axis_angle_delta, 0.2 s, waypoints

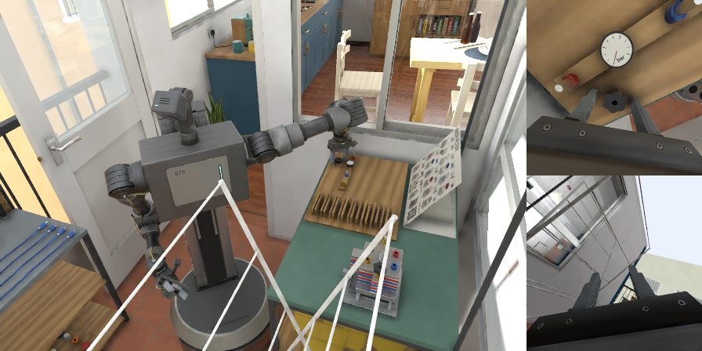R 344 -173 785, 81 19 55, -31 -67 68, 50. L -119 709 807, 0 0 -100, 8 -100 0, 60. Base. Camera 1220 -90 1862, -77 23 -59, 33 94 -6

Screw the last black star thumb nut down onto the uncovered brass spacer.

right position: 0.0 0.0 0.0
left position: 0.0 -0.1 0.1; rotation: -0.03 0.00 1.00 0.5; gripper: 2.0
base: 0.0 0.0 0.0
